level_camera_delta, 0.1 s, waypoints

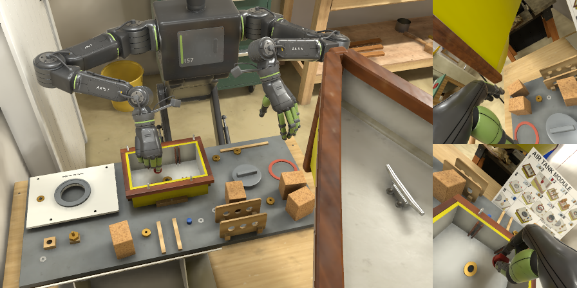R -177 972 890, 0 100 -1, 25 -1 -97, 0, tips 16 37 124, 16 57 126, 6 45 62, -10 43 56, -22 42 50. L 179 842 942, 0 100 -1, -54 1 84, 96, tips 15 12 123, 21 -106 124, 4 -106 125, -13 -107 122, -28 -104 102. Base. Camera 1095, 1 70 71, 100 -1 0

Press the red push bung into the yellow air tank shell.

R518516523500501500501t503528487i505472486m500500500r500499500l500500500 L500500500500500500500 B500500500
